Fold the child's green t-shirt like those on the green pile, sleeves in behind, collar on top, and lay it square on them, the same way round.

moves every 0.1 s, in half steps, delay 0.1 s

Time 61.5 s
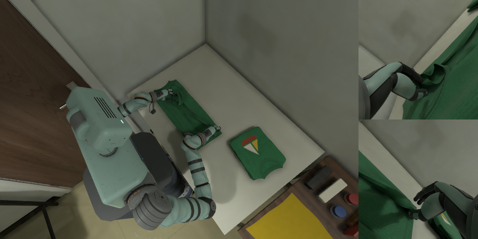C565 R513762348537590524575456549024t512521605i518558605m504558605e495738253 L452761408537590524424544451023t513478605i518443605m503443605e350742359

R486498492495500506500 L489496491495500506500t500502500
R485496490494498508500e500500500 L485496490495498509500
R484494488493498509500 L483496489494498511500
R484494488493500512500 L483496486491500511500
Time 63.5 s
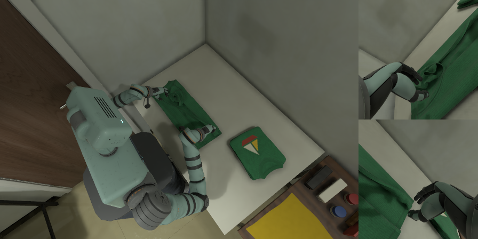C565 R505751343512599507583486555026t512520605i518559605m504559605e488742259 L443751403512599508417515446026t513480605i518441605m503441605e350738376

R500498490499490502500 L518496506t500494500i500505500m500505500
R499496489499486502500 L522496507501502498500t500494500i500505500m500505500
R499496489499484502500t500499500 L525494507t500494500i500506500m500505500
R498496486498482503500 L527494508t500495500i500506500m500505500
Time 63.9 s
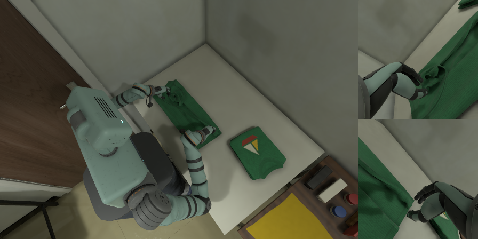C565 R505751341510599507577488563030t513518605i518561605m504561605e492740255 L448751405513599508417515447014t513474605i518447606m503447605e356739379

R500496484496480502500 L527496508501500498500t500495500i500506500m500505500
R498496486496480502500 L528496509t500495500i500506500m500505500
R498498486498478503500 L530494511501502498500t500495500i500506500m500506500
R498498486498476503500e529478469 L531496512501502498500t500494500i500506500m500506500
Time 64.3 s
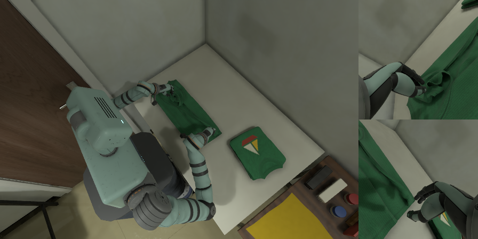C565 R504750339508600506568490573030t513518605i518561605m504561605e495738251 L454750407514599509417516447003t513469605i518453606m503452606e361740382

R497496485498476503500e529476472 L531498512502502497500m500504499
R497496485496476502500e524478476 L531500512t501485494i499512495m500505497
R495496486496476502500e522478479 L533502513502500497500t502476489i498516493m501508496
R494498488498474503500 L535506514504500495500t502479491i498513494m501506497
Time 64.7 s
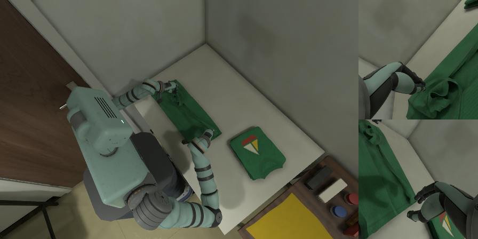C565 R504750335505600504551494586030t513518605i518561605m504561605e502732244 L463751411515598510416518448000t511463604i518460605m504458604e369741385

R494498488496474505500 L533512516502500494500t503488495i499506497m500503499
R493496489495474503500 L526516513502500494500t501496498i499501499m499501500
R492496491496472502500 L515518507504500495500t500501500i499499500m499499501
R492498491498472503500 L506520502t500498499i499502499m500500501
